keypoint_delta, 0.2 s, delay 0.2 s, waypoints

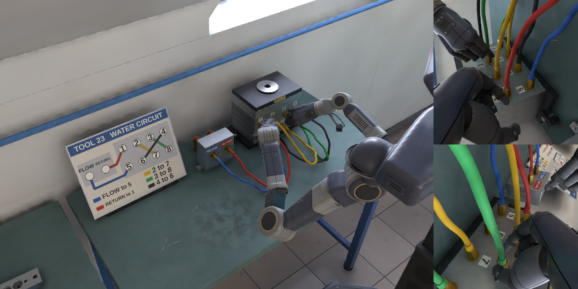R 307 1105 1399, -41 58 71, -81 12 -57, 11, tips 15 28 124, 15 66 126, 6 42 72, -10 41 63, -22 40 58. L 159 1073 1260, -52 58 63, -81 -12 -57, 18, tips 15 -23 124, 16 -70 126, 6 -43 74, -10 -40 66, -22 -39 60. Base. Camera 1220, 0 67 75, 100 0 0

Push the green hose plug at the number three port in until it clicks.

R500501499495499499504498505t500503501i501494500m500501502r500500502l500500500 L499500500498500499506501503t500500500i500500500m500500500r500500500l500500500 B500500500
